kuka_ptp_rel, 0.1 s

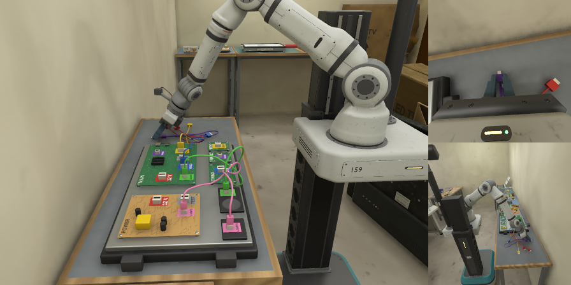R joints 119 51 99 110 14 -129, -221 -615 16, -7 -59 -80, -99 11 1, 13. Torso joints 551. Base. Camera 873 -448 468, -91 4 -41, 5 100 -1

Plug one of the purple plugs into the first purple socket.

PTP_REL {A1 -0.05, A2 -0.78, A3 0.40, A4 -1.51, A5 -0.14, A6 1.59}
GRIP(0.0)
